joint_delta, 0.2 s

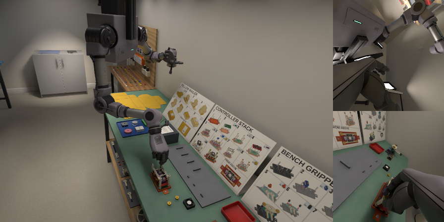R joints 2 8 92 -18 -69 50, 476 -391 89, 0 1 -100, 71 -71 -1, 6, tips 15 35 124, 21 57 126, 5 56 125, -12 41 57, -27 39 52. L joints -11 53 138 158 -36 -166, 359 107 477, 74 -64 18, 65 65 -39, 96, tips 15 12 123, 26 -105 124, 5 -106 125, -16 -106 122, -40 -102 103. Torso joints 599. Base. Camera 694 -1106 727, -26 86 -44, 95 32 7

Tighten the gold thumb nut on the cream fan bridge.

R569450406361374755494t503516494i499490497m500493497r500500500l500501498 L500500500499500501500t500500500i500500500m500500500 B500500500
